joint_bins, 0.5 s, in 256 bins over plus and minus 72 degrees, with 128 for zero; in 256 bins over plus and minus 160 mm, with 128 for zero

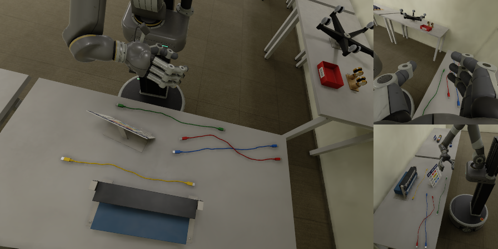R joints -2 18 -17 132 21 112 -111, 365 161 358, -26 91 -32, 94 32 14, 80, tips 0 -59 176, 30 44 178, 0 44 178, -30 44 178. Torso joints 767. Base. Camera 801 163 820, -42 12 -90, -11 98 18

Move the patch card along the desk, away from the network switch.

142 129 113 126 128 123 139 85 128 141 128 128 125 128 128 125 128 128 125 128 128 128 128 128
